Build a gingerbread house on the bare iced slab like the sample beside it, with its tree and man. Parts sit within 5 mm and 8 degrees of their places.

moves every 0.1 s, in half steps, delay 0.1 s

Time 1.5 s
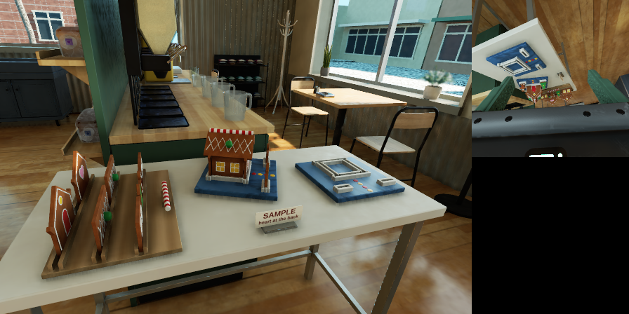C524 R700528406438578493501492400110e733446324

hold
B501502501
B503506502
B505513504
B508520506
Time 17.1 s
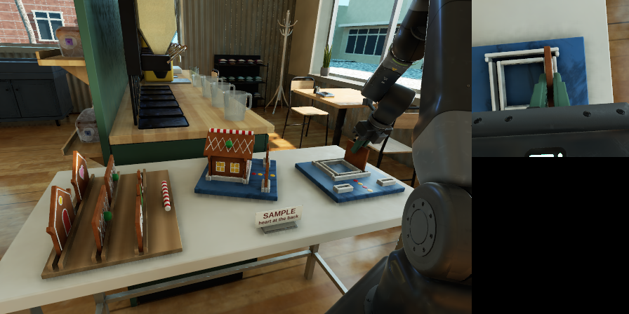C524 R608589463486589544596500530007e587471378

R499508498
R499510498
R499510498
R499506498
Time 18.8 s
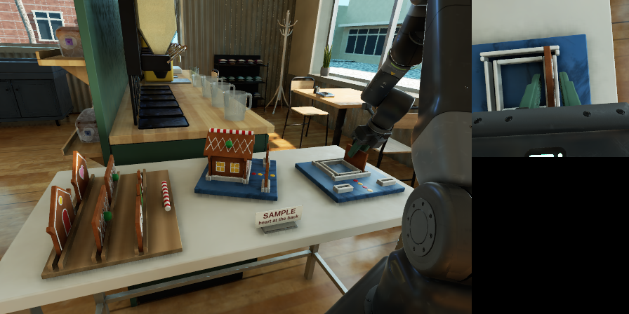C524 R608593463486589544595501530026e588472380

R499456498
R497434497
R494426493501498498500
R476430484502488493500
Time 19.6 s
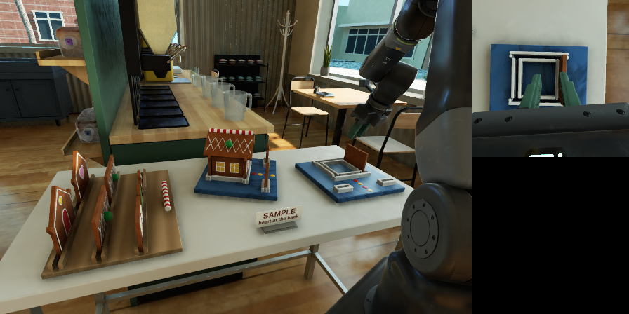C524 R598572457486589544589492545026e579459363

R431486456505466482500
R429490457505464482500
R429492457504464484500
R431496456504466484500
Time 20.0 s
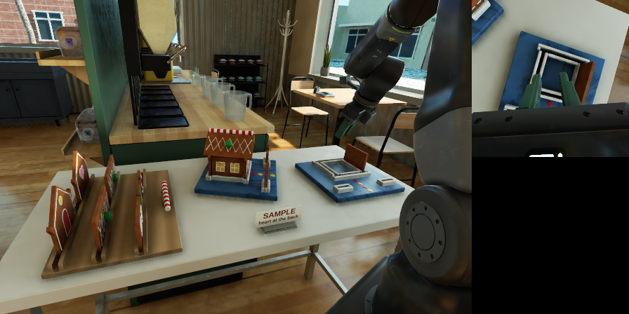C524 R583569449486589543572479566026e572455354

R431496456506466484500
R429498457506464484500
R429498457506464484500
R429500457506466484500
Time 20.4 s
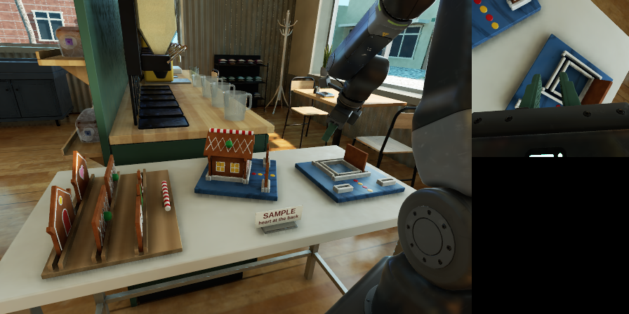C524 R568569440486589543550469581026e567452346

R431500456506466484500
R431500456504464484500
R431500456503464482500
R429500458506466484500
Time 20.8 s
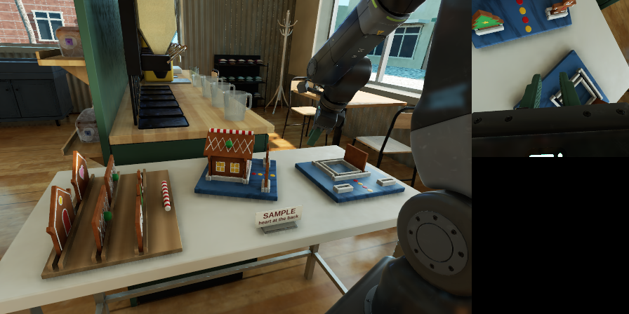C524 R555569432486589543527462589026e564451341

R429500458506466484500
R431500458504464484500
R431500456504464484500
R431500456504464484500
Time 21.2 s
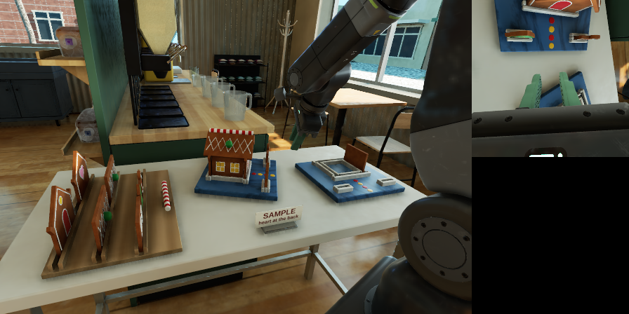C524 R540569423487590542498457590026e560450336

R429500457506464484500
R431500458506464484500
R431500458504466484500
R431500458504466484500
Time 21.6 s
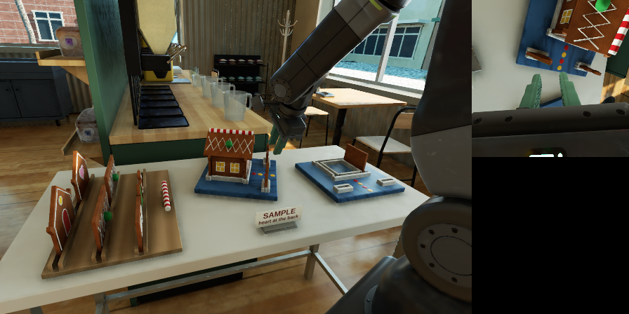C524 R523569413487590542466456583026e555449331

R431502458504464484500
R431502456504464486500
R431500458504464486500
R431500458504464484500
